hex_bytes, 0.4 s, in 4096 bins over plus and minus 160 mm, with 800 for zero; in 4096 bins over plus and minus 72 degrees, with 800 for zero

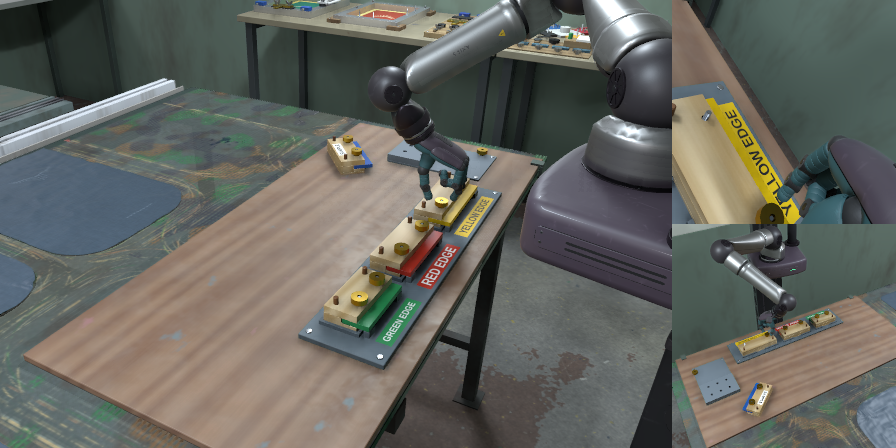R 208 530 1045, -1 100 0, 100 1 0, 19, tips 15 23 124, 15 70 126, 7 43 73, -10 41 63, -21 40 57. Base. Camera 602, 1 50 87, 100 -1 0

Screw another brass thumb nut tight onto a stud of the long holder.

80B8017FA8037FD25BCDF80080080080080080080180280C7FF8028107FA800814800800800
